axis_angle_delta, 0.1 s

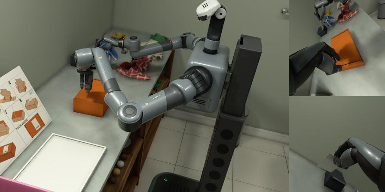R 698 -239 995, 70 4 -71, 71 4 70, 0, tips 17 41 122, 24 53 123, 6 56 123, -13 53 120. L 572 155 956, -3 8 -100, -36 93 8, 16, tips 17 -30 124, 25 -63 125, 6 -63 124, -14 -63 121. Base. Camera 6 1368 1723, 20 -84 -51, -95 -29 11

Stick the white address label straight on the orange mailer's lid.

right position: -2.3 5.0 0.1; rotation: -0.07 -0.93 0.37 1.3; thumb: 0.1 0.6 -0.2; index: -0.1 -0.5 -0.2; middle: 0.0 -0.2 -0.1; ring: 0.0 0.0 0.0
left position: 0.0 0.0 0.0; thumb: 0.0 0.1 0.0; index: 0.0 -0.1 0.0; middle: 0.0 0.0 0.1; ring: 0.0 0.0 0.0
